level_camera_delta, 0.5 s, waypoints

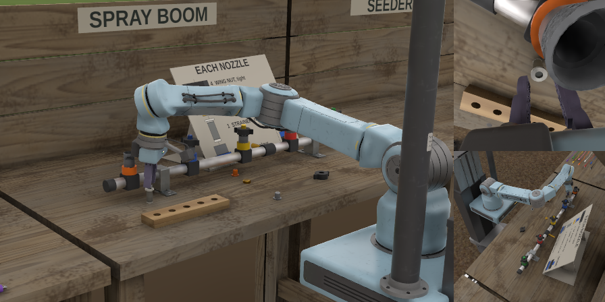R -176 499 1519, -11 99 3, 16 -1 99, 27. Base. Camera 1375, 0 27 96, 100 -1 0

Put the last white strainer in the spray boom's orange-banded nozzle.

R501512502 B500500500
